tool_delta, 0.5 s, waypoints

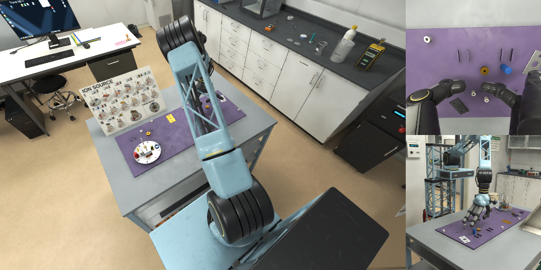R 8 840 906, 0 100 -1, 86 0 50, 29, tips 0 -27 158, 30 119 162, 0 25 160, -30 123 159. Base. Camera 914, 0 80 61, 100 0 0

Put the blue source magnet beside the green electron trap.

R523587513500501531501t500500500i500506494m500500500r500502498
